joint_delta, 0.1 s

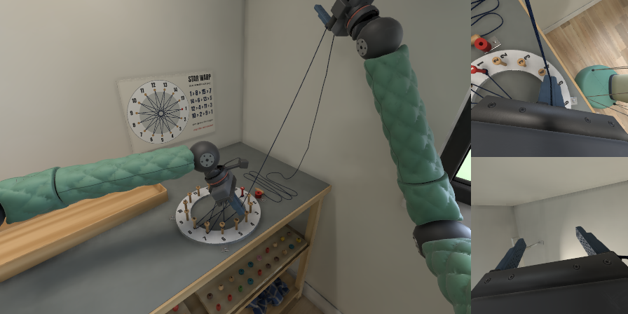R joints 60 35 -13 109 27 -30 -64, 849 -327 664, 77 28 58, 54 19 -82, 100. L joints 81 32 -84 108 96 -67 152, 691 -78 75, -11 -48 -87, -98 20 1, 1. Torso joints 563. Base. Head -6 28. Camera 155 -9 550, 88 -9 -47, -10 -100 0

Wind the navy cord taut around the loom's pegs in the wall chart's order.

L499499502500498505499500 B500500500 E500500
